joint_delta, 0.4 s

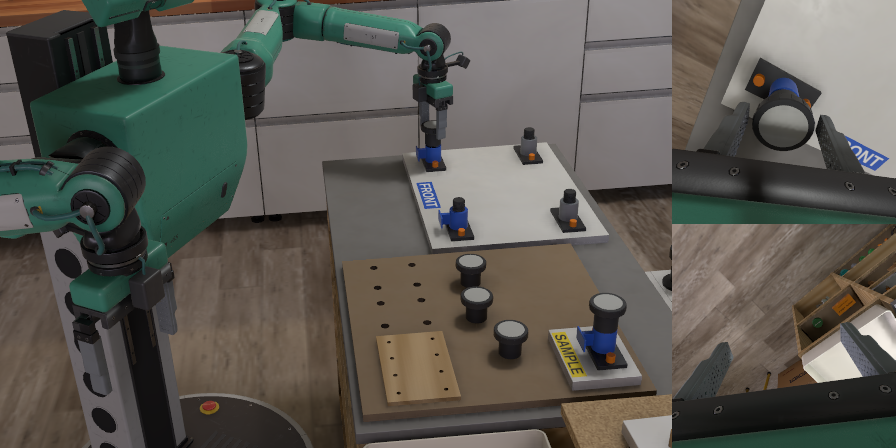R joints 7 110 8 109 114 -97 21, 424 -511 331, 0 0 -100, 0 100 0, 110. L joints 82 113 -89 104 -89 83 42, 300 699 109, 0 0 -100, 77 -64 0, 68. Torso joints 544. Base. Camera 1037 -1128 942, -42 77 -48, 89 46 -5

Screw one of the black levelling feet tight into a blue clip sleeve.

R501497497502497502501500 L512499489499494501998500 T503 B500500500
